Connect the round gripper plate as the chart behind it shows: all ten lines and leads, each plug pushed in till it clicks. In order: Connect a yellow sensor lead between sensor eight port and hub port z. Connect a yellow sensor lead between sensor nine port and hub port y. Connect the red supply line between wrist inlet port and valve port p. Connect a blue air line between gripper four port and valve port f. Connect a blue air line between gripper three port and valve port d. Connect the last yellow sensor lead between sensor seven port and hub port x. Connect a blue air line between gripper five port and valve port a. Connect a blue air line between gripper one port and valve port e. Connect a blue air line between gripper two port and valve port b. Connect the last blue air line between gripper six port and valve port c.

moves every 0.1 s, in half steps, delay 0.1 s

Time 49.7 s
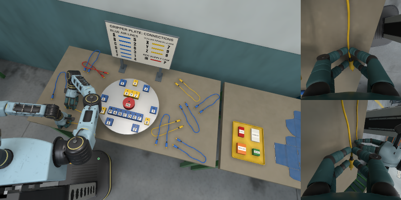C565 R387774355483569429490428432000t519494632i519509631m481512631r481490631e440713335 L381786331501600500490500400000t518503630i519487630m481489628r481512629e307711323

hold
hold
R501490498501502498500 L498498499
R506480499504506498500 L498486499
R514464497509516494500 L500468500e499478509
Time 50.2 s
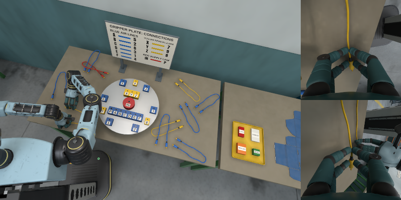C565 R388773355483569430489428432000t519494632i519509631m481512631r481490631e442712336 L381785331501600500490500400000t518503630i519488630m481489628r481512628e307711323

R523452494515530488500e594476501 L498450499
R531444490520542482500e612466492 L494446498502498501500
R537444489521552476500 L486450500
R536446490519558472500 L472456505503494499500
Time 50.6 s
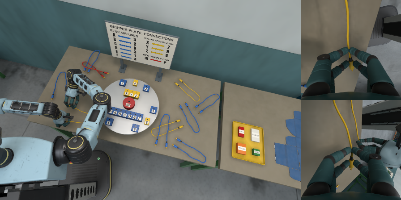C565 R392765355477577441471437428000t519494632i519509631m481512631r481490631e461707335 L380777331500600501491501400000t518503630i519488630m481489628r481512628e305705324

R533448494517560468500 L460460509504490498500
R528448497511562466500 L449462514504488498500
R525446502504562466500 L442464514502488497500
R522442507498562467500 L439462522503486495500
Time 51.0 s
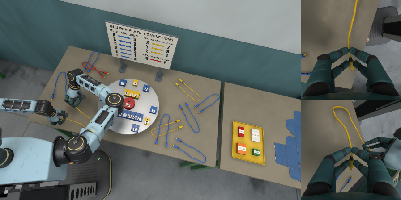C565 R397757355475587459435453440000t519494632i519509631m481512631r481490631e473701331 L373770333502600503497503400000t518503630i519488630m481490628r481512628e296702322

R518440512494564467500e512460503 L438458528504482493500
R513438516491564467500e502458508 L438450538504478491500
R511438520485566468500 L437440547502474487500
R509436523480566472500 L437432557501470484500
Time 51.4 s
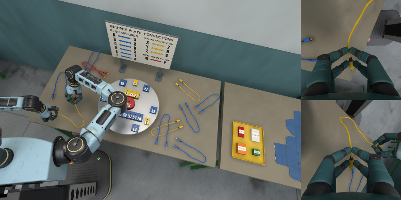C565 R401746358478591465409467473000t519495632i519508631m481512631r481490631e475694332 L363762339506600506508505400000t518503630i519488630m481490628r481512628e284697316

R509436526478568475500 L439426565502468479500
R510434528476568479500 L438420574503466478500
R510434531473568479500 L439414579504464473500
R509434533472568484500 L438412584505462472500
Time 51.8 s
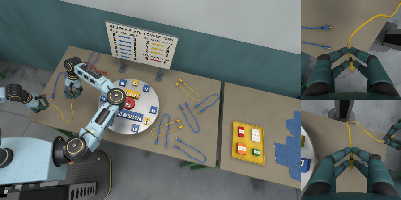C565 R402735363476589462403481516000t519495632i519508631m481512631r481490631e473689333 L352749351518598509528504404000t518503630i519488630m481490628r481512628e274693308

R509438533472566488500e491474506 L441412583506462473500e470474470
R510448528474558492500 L449422574507466476500e480474479
R509458523481546496500 L462436559508472481500e487480487
R505474513488528499500 L478460536505482489500e495490494
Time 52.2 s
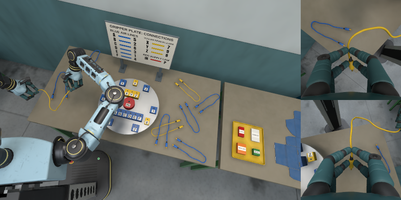C565 R404724368467584458416494554000t519495631i519508631m481512631r481490631e472685334 L343734365530594517548501413000t518503630i519488630m481490628r481512628e270688304

Le498500499
hold
hold
R499498497
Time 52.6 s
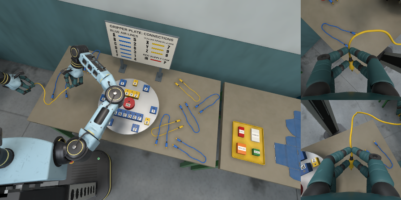C565 R404722370463583458421496561000t519495631i519509631m481512631r481490631e473686334 L341731369532592521554500416000t518503630i519488630m481490628r481512628e269688303

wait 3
R501500496 L501500496
hold
hold
L501500498
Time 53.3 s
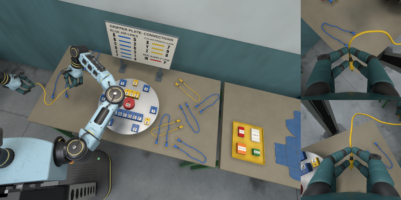C565 R404722370463583458421496561000t519495631i519509631m481512631r481490631e473686334 L341731369532592521553500415000t518503630i519488630m481490628r481512628e269688303

hold
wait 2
B499496494
B498487483
R505498496500500500500 B497482477
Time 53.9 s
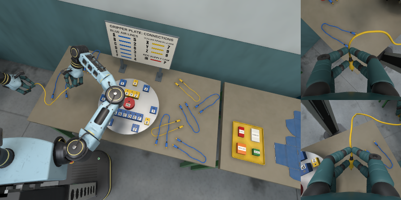C565 R406722369463583459422496562000t519495631i519509631m481512631r481490631e477686331 L343731369533592520552500415000t518503630i519488630m481490628r481512628e273688306

R513500499 B498486482
hold
B500499499
B500500499
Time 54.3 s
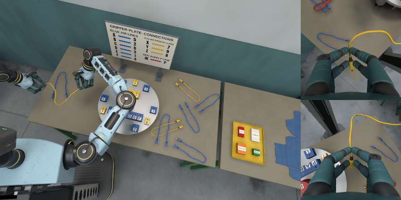C565 R419722368460583460424495565000t519495631i519509631m481512631r481490631e483686328 L356731370533593519549501413000t518503630i519488630m481490628r481512628e279688309

B500499498
B500498497
B499497496
B499496495
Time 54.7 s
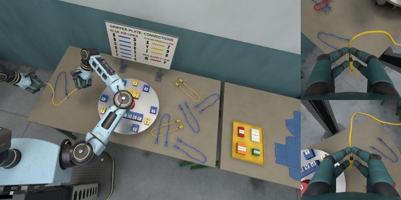C565 R418722368461583460425496566000t519495631i519509631m481512631r481490631e485686327 L355731371534592519548500412000t518503630i519488630m481490628r481512628e280688310

B500495494
B500495494
B499495493
B499494492
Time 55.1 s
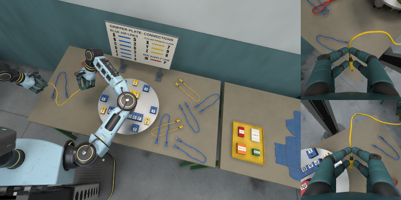C565 R422722367460583461426496567000t519495631i519509631m481512631r481490631e488686325 L359731371534592518546500411000t518503630i519488630m481490628r481512628e283688312

B499493491
B499493491
B499493490
B499493490
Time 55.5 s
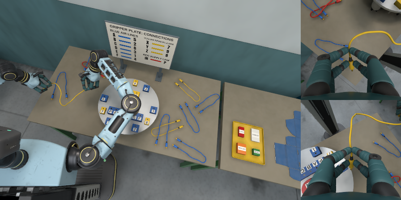C565 R429722366459583462428496569000t519495631i519509631m481512631r481490631e494686322 L366731372534592517544500410000t518503630i519488630m481490628r481512628e288688315

B499492489
B498491488
B498491488
Rm500467479 B499491488
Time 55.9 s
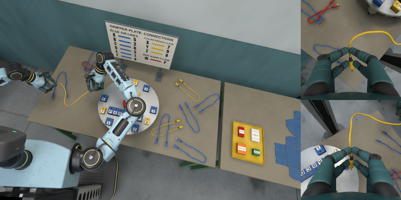C565 R436722364458583464430496572000t519496631i519509631m481512631r481490631e500686318 L374731372535592516541500409000t518503630i519488630m481490628r481512628e294688318

B499490487
B498490487
B498490487
B499490486
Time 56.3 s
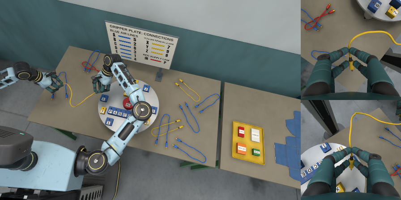C565 R445722362456583465433496574000t519496631i519509632m481512631r481490631e507686313 L383731372536592514537500407000t518503630i519488630m481490628r481512628e302688321

B499489486
B498489486
B498490486
B499490486
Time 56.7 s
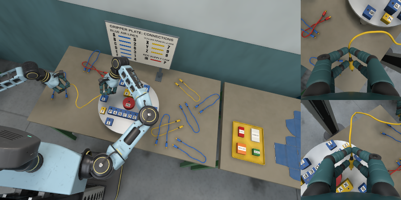C565 R455722359455583467437496577000t519496631i519509632m481512631r481490631e514686307 L393731372536592513533500406000t518503630i519488630m481490628r481512628e309688324

R498498496 B499489486
B498489486
B498489485
B498489485
